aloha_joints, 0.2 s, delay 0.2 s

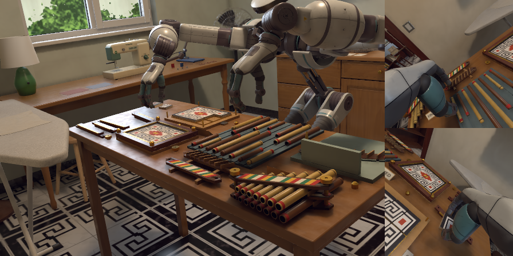R joints 146 45 -106 108 71 -58 54, 812 -112 879, 1 0 -100, 96 28 1, 45, tips 22 25 153, 29 91 155, 5 91 154. L joints 149 71 -97 93 83 -67 24, 817 506 978, 0 0 -100, -100 -1 0, 58, tips 22 -19 153, 30 -97 155, 6 -97 155. Torso joints 237. Base. Camera 1542 1336 1265, -50 -81 -31, -83 56 -10
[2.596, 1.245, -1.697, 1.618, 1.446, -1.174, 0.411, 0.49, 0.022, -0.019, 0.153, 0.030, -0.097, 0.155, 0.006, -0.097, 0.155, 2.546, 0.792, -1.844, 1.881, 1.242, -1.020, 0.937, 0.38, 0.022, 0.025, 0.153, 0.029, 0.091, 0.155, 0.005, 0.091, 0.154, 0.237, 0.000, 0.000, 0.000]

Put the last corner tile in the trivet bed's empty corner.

[2.598, 1.245, -1.695, 1.616, 1.448, -1.176, 0.409, 0.49, 0.021, -0.019, 0.153, 0.030, -0.097, 0.155, 0.006, -0.097, 0.155, 2.551, 0.599, -1.822, 1.921, 1.168, -1.140, 1.239, 0.26, 0.021, 0.035, 0.151, 0.029, 0.084, 0.153, 0.005, 0.088, 0.154, 0.235, 0.000, 0.000, 0.000]
